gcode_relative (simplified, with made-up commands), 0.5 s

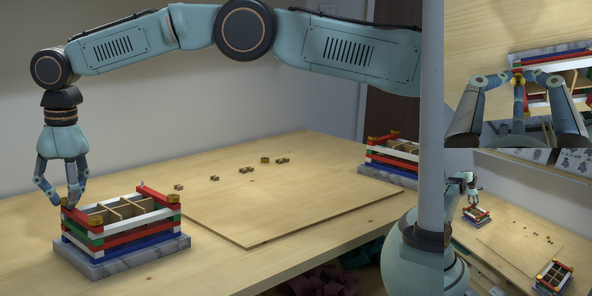R 548 429 111, 0 0 -100, -65 -76 0, 20, tips 0 -18 146, 16 10 146, -15 10 146. Base. Camera -402 884 514, 71 -64 -28, -66 -75 1

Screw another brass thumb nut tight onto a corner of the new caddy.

G91 G1 X-0.3 Y-0.5 Z1.6 A0.0 B-0.1 C36.7 S29.8
M100 (thumb) 0.0 -13.0 4.0
M100 (index) 14.9 5.3 5.2
M100 (middle) -12.4 8.4 4.5
